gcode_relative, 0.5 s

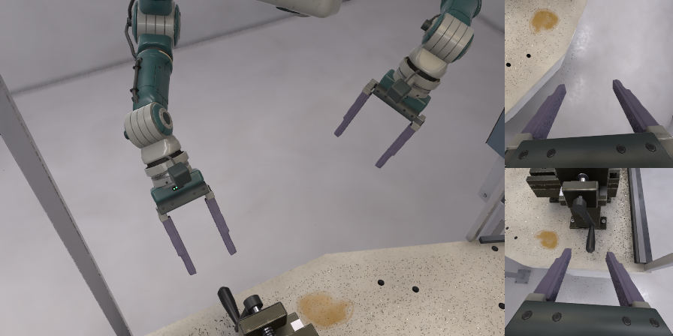R 315 -274 957, 68 10 -73, 1 -99 -13, 59. L 254 48 1009, -10 -42 -90, -84 -45 30, 80. Camera 695 -380 1621, -59 28 -76, 44 90 -1

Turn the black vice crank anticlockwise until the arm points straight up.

T1 G91 G1 X15.2 Y1.2 Z-22.1 A0.0 B0.0 C0.0 S52.0
